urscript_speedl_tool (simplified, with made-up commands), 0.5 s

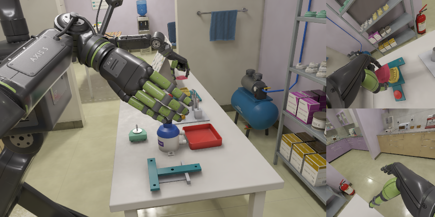R 7 168 445, 70 66 27, 36 0 -93, 96, tips 15 -12 123, 21 106 124, 4 106 125, -13 107 122, -28 104 102. L 68 373 1233, 1 100 0, -95 1 -30, 33, tips 15 -14 125, 15 -80 125, 6 -45 64, -10 -42 57, -22 -41 52. Base. Camera 497, -2 41 91, 100 6 0

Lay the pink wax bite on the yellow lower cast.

right: speedl(in_tool([0.000, 0.000, 0.000, 0.00, 0.00, 0.00]), a=5)
right: rq_move(0)
right: set_thumb([0.000, 0.000, 0.000])
right: set_index([0.000, 0.000, 0.000])
right: set_middle([0.000, 0.000, 0.000])
right: set_ring([0.000, 0.000, 0.000])
right: set_little([0.000, 0.000, 0.000])
left: speedl(in_tool([-0.009, -0.029, 0.078, -0.01, 0.00, 0.31]), a=5)
left: rq_move(208)
left: set_thumb([0.000, 0.000, 0.000])
left: set_index([0.000, 0.000, 0.000])
left: set_middle([0.000, 0.000, 0.000])
left: set_ring([0.000, 0.000, 0.000])
left: set_little([0.000, 0.000, 0.000])
set_base([0.000, 0.000, 0.000])
